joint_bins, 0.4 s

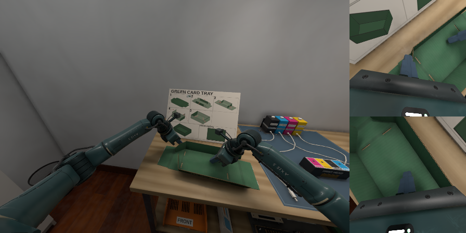R joints 53 31 -53 93 -115 77 -16, 534 -78 17, 23 44 -87, 90 -44 2, 0. L joints 58 30 -52 86 -114 71 -12, 589 91 50, 35 -46 -82, -81 -59 -1, 0. Torso joints 308. Base. Camera 117 19 464, 86 18 -48, 21 -98 0

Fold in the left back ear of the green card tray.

128 128 128 128 128 128 128 1 130 111 118 131 113 127 149 0 128 128 128 128
